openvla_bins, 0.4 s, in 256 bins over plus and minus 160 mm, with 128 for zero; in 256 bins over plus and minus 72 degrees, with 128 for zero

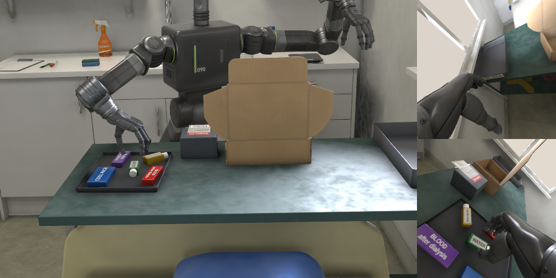R -234 34 1674, 4 95 32, 100 -5 3, 44, tips 15 17 125, 21 76 125, 4 76 125, -12 77 122, -27 79 109. L 541 -353 2027, 4 95 32, -45 -27 85, 96, tips 15 12 123, 21 -106 124, 4 -106 125, -13 -107 122, -28 -104 102. Base. Camera 628, -4 -95 -32

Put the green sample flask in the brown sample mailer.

129 147 136 128 128 128 118 128 128 128 128 128 128 128 128 128 128 128 128 128 128 128 128 128 128 128 128 128 255 128 128 128 128 128 128 128 128 128 128 128 128 128 128 128 128 128 128
